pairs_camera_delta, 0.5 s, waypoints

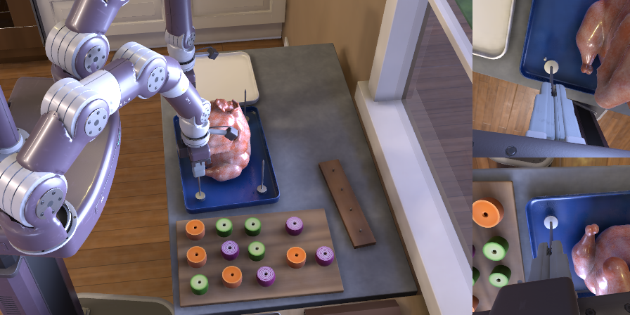R -98 33 1636, 0 65 76, -28 -73 62, 4. L -143 -168 1790, 0 65 76, 25 74 -63, 4. Base. Camera 2195, 0 -65 -76

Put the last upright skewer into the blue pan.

R: position x=+0 y=+0 z=+0 grip=-4 | L: position x=+0 y=-1 z=+22 rotation rx=+0.3 ry=+0.0 rz=+0.1 grip=-4 | base forward=+0 left=+0 turn_left=+0.0
